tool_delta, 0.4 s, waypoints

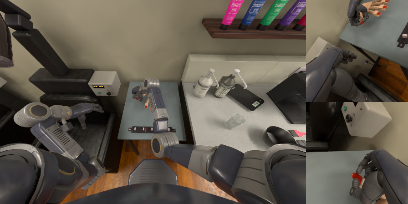R -110 595 452, -4 100 -4, -74 0 67, 6, tips 17 32 107, 18 60 108, 6 45 63, -10 43 56, -22 42 51. L -327 510 253, 0 100 0, -52 0 -86, 96, tips 15 12 123, 21 -106 124, 4 -106 125, -12 -107 122, -28 -104 102. Base. Head 0 54. Camera 662, 0 81 58, 100 0 0

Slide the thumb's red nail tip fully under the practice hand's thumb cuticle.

R493501502501501501494t500505498i501495497m500500500r500500500l500500500 L500500500 B500500500 E500500
